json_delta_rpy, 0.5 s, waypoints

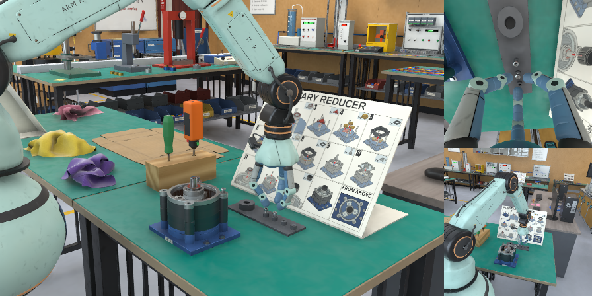R 526 -202 53, -1 0 -100, 79 -62 -1, 22, tips 0 -19 147, 16 9 146, -17 9 147. Base. Camera -205 -858 452, 63 73 -27, 75 -66 0

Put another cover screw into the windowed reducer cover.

{"arm": {"position": {"x": -0.8, "y": -0.2, "z": -21.3}, "grip": 0.15, "thumb": {"thumb_x": 0.0, "thumb_y": 0.2, "thumb_z": -0.8}, "index": {"index_x": -0.5, "index_y": -0.7, "index_z": 0.2}, "middle": {"middle_x": -0.1, "middle_y": -0.2, "middle_z": 0.3}}, "base": {"forward": 0.2, "left": -0.1, "turn_left": 0.0}}
